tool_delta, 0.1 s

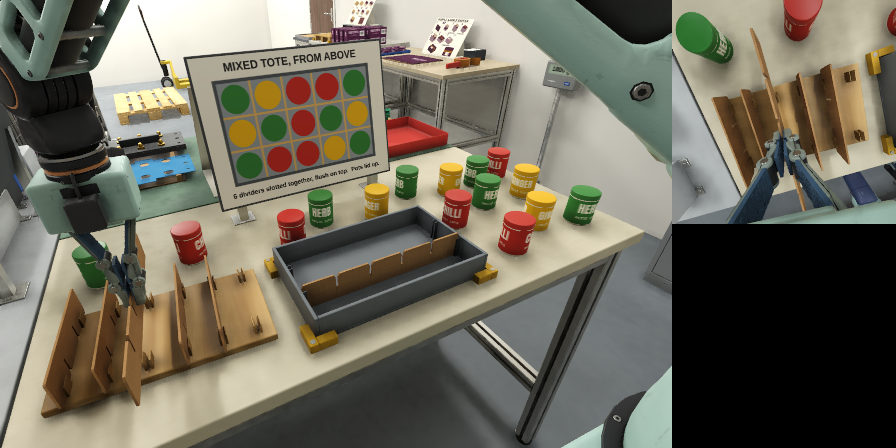R -296 341 386, -1 100 0, 92 0 39, 2. Base. Camera 436, -2 53 85, 100 4 0

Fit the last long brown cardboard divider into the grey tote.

R500513463500500492498
